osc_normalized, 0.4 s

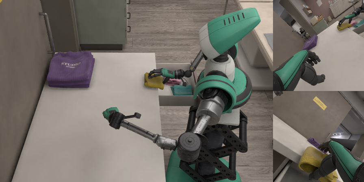R 407 -244 816, 72 19 -67, 64 18 74, 94, tips 15 -8 124, 21 101 125, 4 101 125, -13 102 122, -28 100 105. L 504 313 975, 11 -19 -98, -49 84 -22, 47, tips 15 -16 124, 21 -77 125, 4 -78 125, -13 -78 122, -28 -80 109. Base. Camera 134 1310 2139, 19 -72 -67, -97 -26 1

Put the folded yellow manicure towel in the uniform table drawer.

[0.022, 0.003, 0.107, 0.000, 0.000, 0.000, -0.95, 0.000, 0.000, 0.000, 0.000, 0.000, 0.000, 0.000, 0.000, 0.000, 0.000, 0.000, 0.000, 0.000, 0.000, 0.000, 0.000, 0.000, 0.000, 0.000, 0.000, 0.000, 0.03, 0.000, 0.000, 0.000, 0.000, 0.000, 0.000, 0.000, 0.000, 0.000, 0.000, 0.000, 0.000, 0.000, 0.000, 0.000, 0.000, 0.000, 0.000]
